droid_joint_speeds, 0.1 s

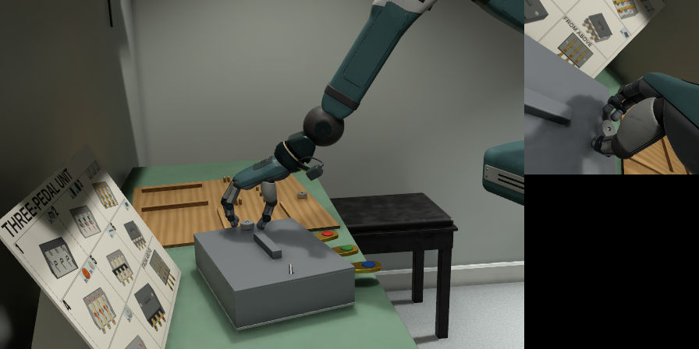R joints -64 45 103 -16 -7, 326 578 872, 15 14 -98, 34 92 18, 35, tips 16 22 124, 24 72 125, 6 72 125. Torso joints 640. Base. Camera -713 863 1261, 92 -28 -27, -30 -95 -4

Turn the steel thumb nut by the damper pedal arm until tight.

[-0.01, 0.04, -0.24, 0.46, -0.66, 0.64, 0.000, 0.000, 0.000, 0.000, 0.000, 0.000, 0.000, 0.000, 0.000, 0.000, 0.000, 0.000, 0.00]
